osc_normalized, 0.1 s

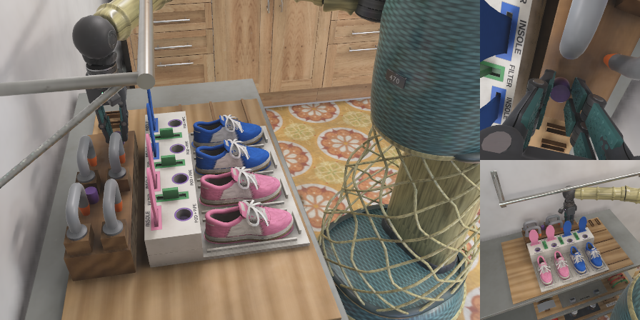R 830 -244 131, 0 1 -100, 95 -32 -1, 24. Base. Camera 971 645 721, -37 -69 -63, -88 47 0

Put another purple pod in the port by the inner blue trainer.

[-0.046, -0.083, 0.021, 0.016, -0.001, 0.000, 0.66, 0.000, 0.000, 0.000]
